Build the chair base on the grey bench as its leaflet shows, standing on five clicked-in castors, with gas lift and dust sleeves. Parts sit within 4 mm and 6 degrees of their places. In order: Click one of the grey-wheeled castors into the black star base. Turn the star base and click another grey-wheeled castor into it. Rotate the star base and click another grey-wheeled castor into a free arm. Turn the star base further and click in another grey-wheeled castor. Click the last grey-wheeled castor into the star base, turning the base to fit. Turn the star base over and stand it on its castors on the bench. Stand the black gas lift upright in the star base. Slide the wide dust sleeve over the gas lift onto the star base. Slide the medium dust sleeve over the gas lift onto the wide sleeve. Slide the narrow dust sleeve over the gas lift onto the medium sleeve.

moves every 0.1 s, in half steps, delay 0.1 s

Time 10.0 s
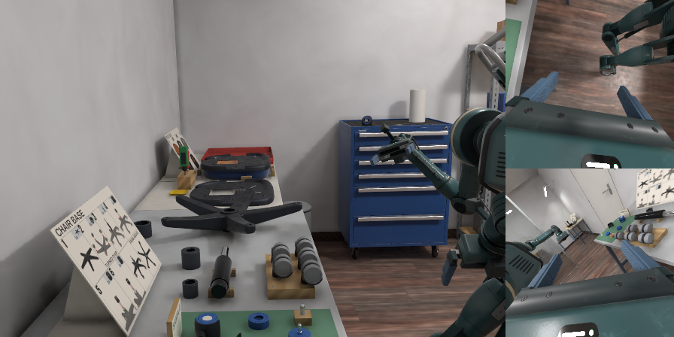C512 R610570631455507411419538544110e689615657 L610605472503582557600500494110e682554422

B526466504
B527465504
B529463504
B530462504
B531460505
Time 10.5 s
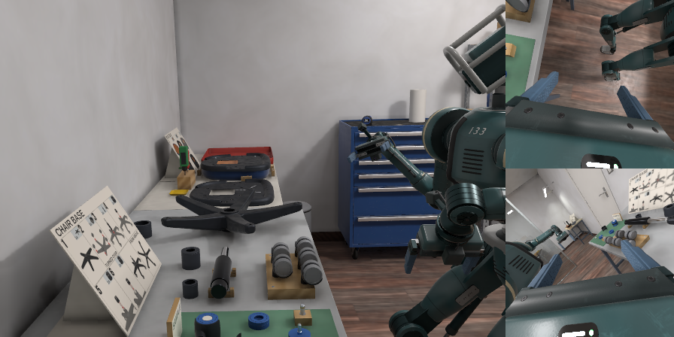C512 R593570647456507410418538543110e672615674 L595605488502582557600500495110e669554439

B532460505
B533459505
B533459505
B532459505
R502500499 B532459505
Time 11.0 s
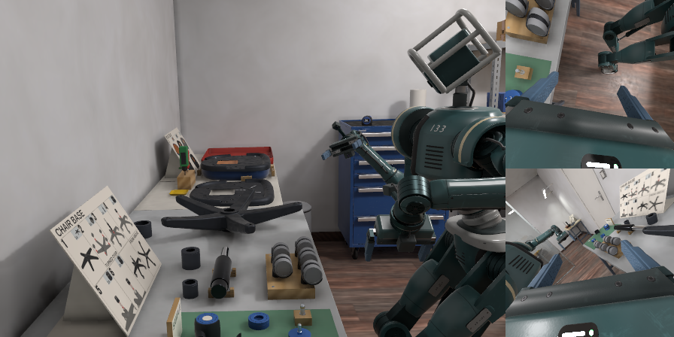C512 R573570665458507410417538542110e652615693 L578605506501582557600500497110e653554458

B531459504
B531460504
B531461505
B530463505
B529463504
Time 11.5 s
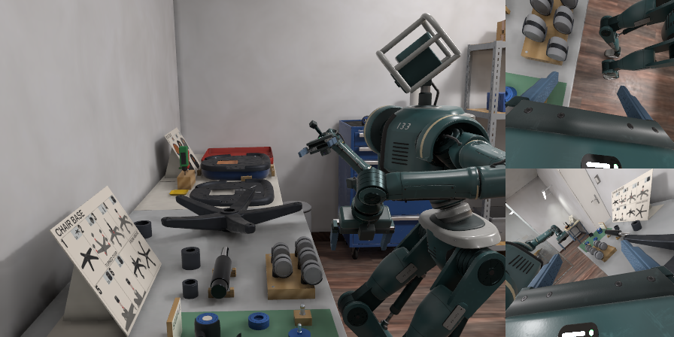C512 R554570682459507409416538540110e632615712 L562605524500582557600500499110e636554477

B527465504
B526467504
B524470504
B522472503
B520474503
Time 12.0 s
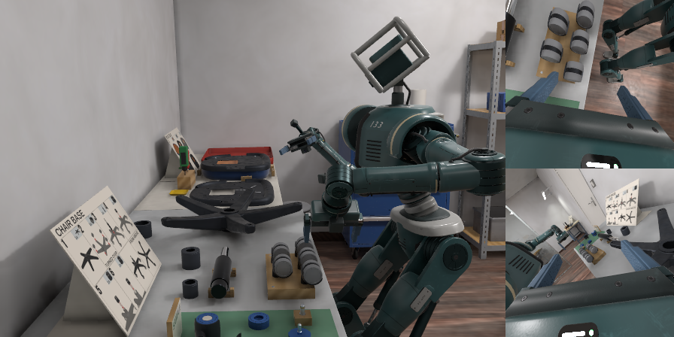C512 R537570697461507408416538539110e614615728 L547605538500582557600500500110e622554493

B518477503
B516479502
B514482502
B512485502
B509489502
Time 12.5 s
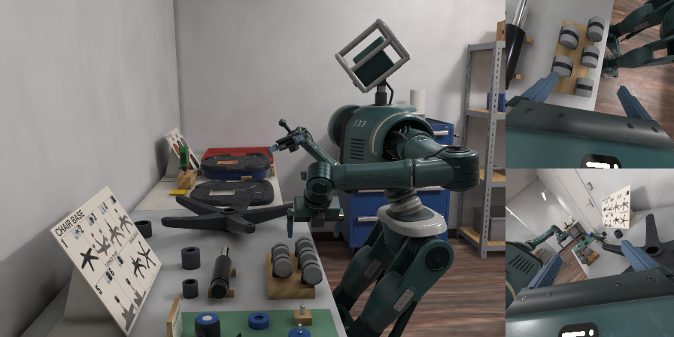C512 R527570706462507408416538538110e603615738 L538605547499582557600500501110e613554504

B506492501
B504495500
hold
hold
hold
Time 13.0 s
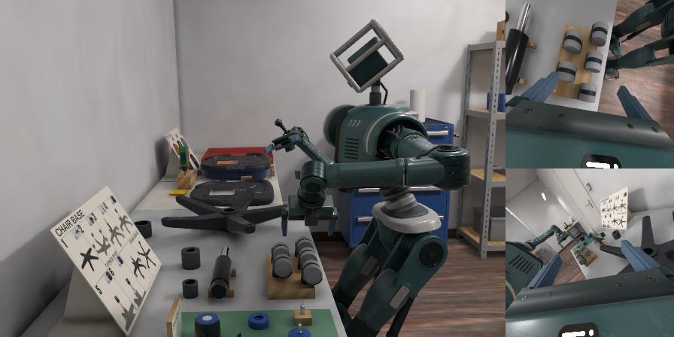C512 R524570708462507408416538538110e599615742 L535605550499582557600500501110e610554507

hold
hold
R489512474508492504460 L505510513500500500461
R476524449515484507500 L507524525
R463536424524476509500 L505550521
